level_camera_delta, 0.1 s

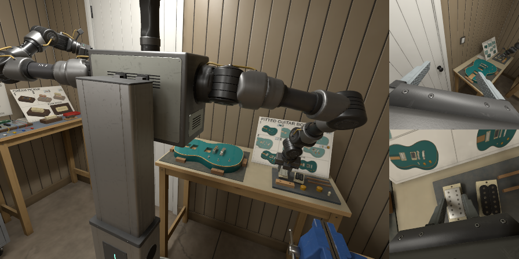R 514 514 879, 21 86 46, 91 0 -42, 38. L -518 -13 1138, 84 29 46, 40 25 -88, 110. Base. Camera 1422, 2 33 94, 100 -6 0

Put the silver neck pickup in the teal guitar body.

R500497500500500500488 L500500500
